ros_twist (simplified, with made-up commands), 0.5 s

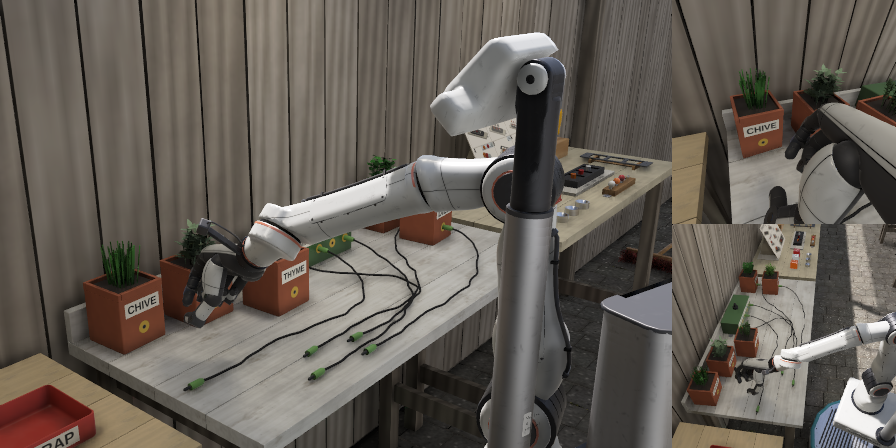R 600 327 961, 21 50 -84, 95 -31 5, 27, tips 23 32 158, 23 99 157, 8 62 105, -14 57 94, -30 55 85. Base. Camera -609 769 1573, 80 -51 -33, -54 -84 0

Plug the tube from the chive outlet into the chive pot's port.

twist: {linear: {x: -0.048, y: -0.015, z: -0.045}, angular: {x: -0.07, y: 0.04, z: 0.45}}
gripper: {position: 0.024}
thumb: {thumb_x: -0.001, thumb_y: 0.000, thumb_z: -0.001}
index: {index_x: 0.000, index_y: 0.004, index_z: -0.001}
middle: {middle_x: 0.000, middle_y: 0.000, middle_z: 0.002}
ring: {ring_x: 0.001, ring_y: 0.001, ring_z: -0.001}
little: {little_x: -0.001, little_y: 0.001, little_z: -0.001}
cmd_vel: {linear: {x: 0.000, y: 0.000}, angular: {z: 0.000}}
